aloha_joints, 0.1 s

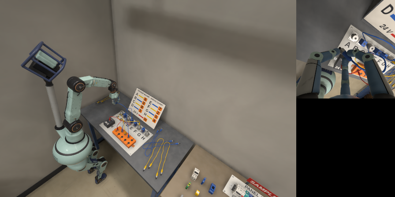R joints -3 5 107 -4 56 94, 429 11 182, 6 -4 -100, 1 -100 5, 19, tips 0 -25 147, 13 5 146, -13 5 146. Torso joints 262. Base. Camera -207 -948 1191, 60 48 -64, 67 -74 7
[-0.056, 0.089, 1.864, -0.068, 0.978, 1.647, 0.13, 0.000, -0.025, 0.147, 0.013, 0.005, 0.146, -0.013, 0.005, 0.146, 0.262, 0.000, 0.000, 0.000]

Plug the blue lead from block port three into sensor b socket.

[-0.068, 0.136, 1.865, -0.355, 0.965, 1.786, 0.03, 0.000, -0.025, 0.147, 0.004, 0.005, 0.142, -0.004, 0.004, 0.143, 0.262, 0.000, 0.000, 0.000]
